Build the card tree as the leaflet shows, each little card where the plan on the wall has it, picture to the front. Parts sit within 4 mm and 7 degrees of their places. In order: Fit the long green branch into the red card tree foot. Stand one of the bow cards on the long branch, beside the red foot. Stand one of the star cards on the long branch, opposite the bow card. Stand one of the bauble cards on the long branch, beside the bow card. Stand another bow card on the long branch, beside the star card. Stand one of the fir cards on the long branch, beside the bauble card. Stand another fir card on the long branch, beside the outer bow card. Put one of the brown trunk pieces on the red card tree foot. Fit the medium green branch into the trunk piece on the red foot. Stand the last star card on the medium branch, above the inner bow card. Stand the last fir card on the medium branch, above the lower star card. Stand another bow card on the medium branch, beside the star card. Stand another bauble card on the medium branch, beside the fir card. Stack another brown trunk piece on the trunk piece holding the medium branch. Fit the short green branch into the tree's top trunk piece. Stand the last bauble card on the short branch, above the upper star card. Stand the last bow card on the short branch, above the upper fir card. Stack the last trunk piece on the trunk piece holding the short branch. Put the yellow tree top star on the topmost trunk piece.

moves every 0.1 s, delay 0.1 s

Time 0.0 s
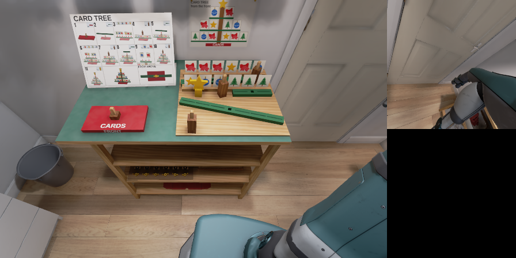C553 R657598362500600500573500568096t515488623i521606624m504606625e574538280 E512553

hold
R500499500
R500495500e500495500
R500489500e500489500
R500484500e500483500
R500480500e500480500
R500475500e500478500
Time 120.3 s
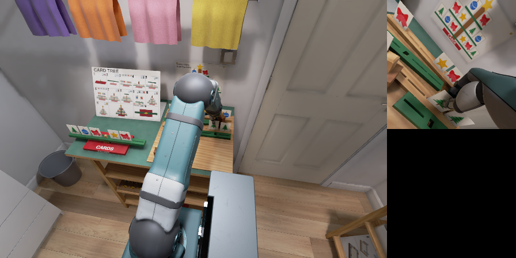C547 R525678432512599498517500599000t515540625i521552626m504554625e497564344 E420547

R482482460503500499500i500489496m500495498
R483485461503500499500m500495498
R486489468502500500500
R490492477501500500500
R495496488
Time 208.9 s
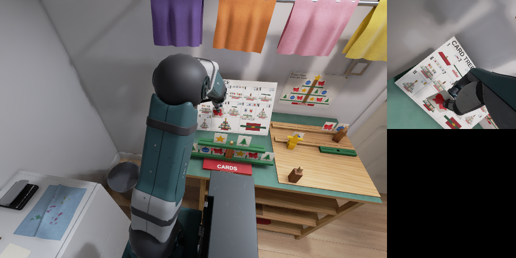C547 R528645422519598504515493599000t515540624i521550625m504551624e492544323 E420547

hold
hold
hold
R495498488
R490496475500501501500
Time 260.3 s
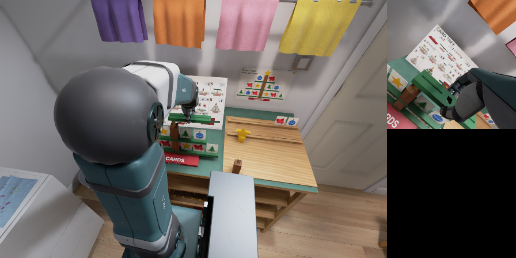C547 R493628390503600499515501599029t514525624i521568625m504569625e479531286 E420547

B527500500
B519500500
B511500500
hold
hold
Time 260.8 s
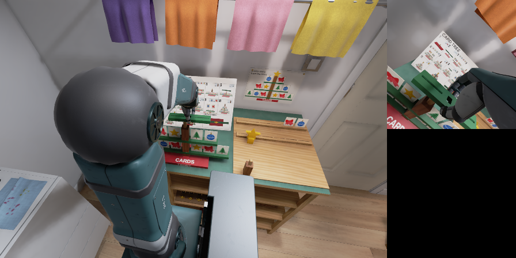C547 R493628390503600499515501599029t514525624i521568625m504569625e477531286 E420547

hold
hold
R492497501501500501500
R485496503502500503500
R486500502
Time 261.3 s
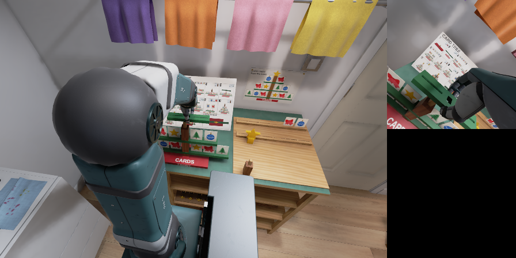C547 R491627390502600500515500599029t514525624i521568625m504569625e476531286 E420547

R492507501
R497508501
R499506501
hold
hold
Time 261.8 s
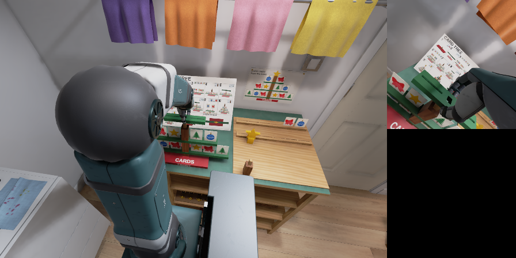C547 R488630391500600501515499599029t514525624i521568625m504569625e476531287 E420547

hold
R499501500501500500500
R499503499
R499504499501501501500
R500505499
R500505500500500500500
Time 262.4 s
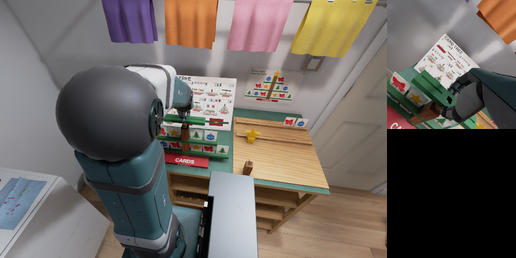C547 R487631391500600502515498599029t514525624i521568625m504569625e476531288 E420547

R500505500
R500505500
R500506500
R500506500
R500505500
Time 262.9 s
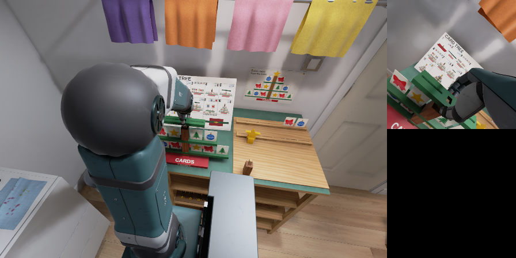C547 R487634391500600502515498599029t514525624i521568625m504569625e476531289 E420547

R500505500
R500506499
R500506499
R500506500
R500505500
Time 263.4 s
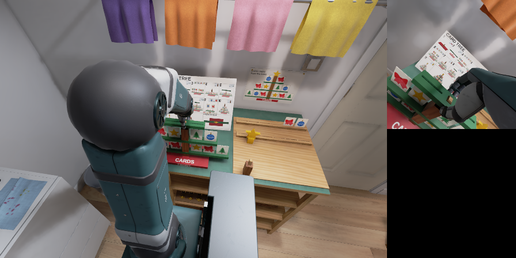C547 R487637391500600502515498599029t514525624i521568625m504569625e476531291 E420547

R500505500
R500505500
R500506500
R500504500
hold
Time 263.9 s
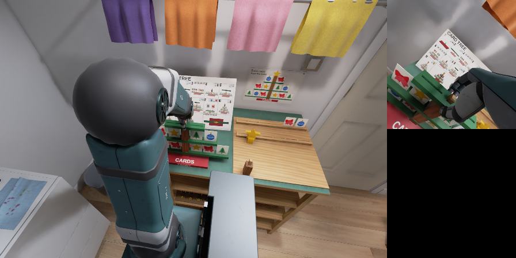C547 R487639391500600502515498599029t514525624i521568625m504569625e477531293 E420547

R500500500
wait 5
Rt501511498i500492498m500496499
Rt500502500i500499500m500499500
Rt500498500i500502500m500502500
Rt500497500i500504500m500504500
Rt500493500i500509500m500508500
Rt501492500i500509500m500508500
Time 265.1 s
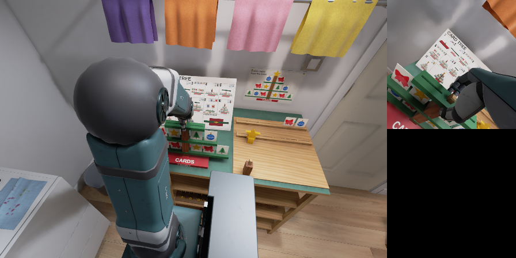C547 R487640391500600502515498599035t514521624i521571625m504572625e477531294 E420547

Rt501494500i500506500
Rt501498500
hold
hold
R499495500
R499482500
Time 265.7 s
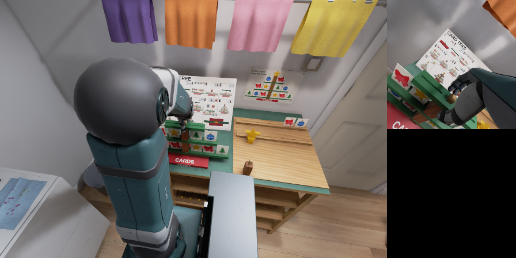C547 R487640391500600502515498599048t515515624i521579626m504579625e477531294 E420547

R505473503
R517472513500502499500
R529482523499503498500
R537497531499503497500
R540509532500502496500
